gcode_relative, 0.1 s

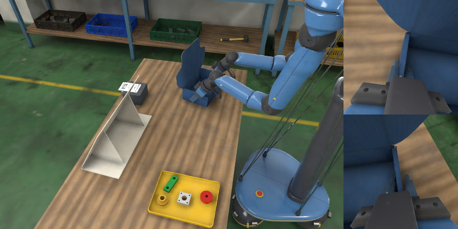R 582 -124 28, 55 -10 -83, 2 -99 13, 25. L 579 116 30, 56 3 -83, 1 -100 -3, 14. Base. Camera 29 1171 1027, 40 -61 -69, -85 -52 -4

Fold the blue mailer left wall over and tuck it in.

T2 G91 G1 X0.3 Y-0.3 Z-0.7 A0.0 B0.0 C0.0 S28.5
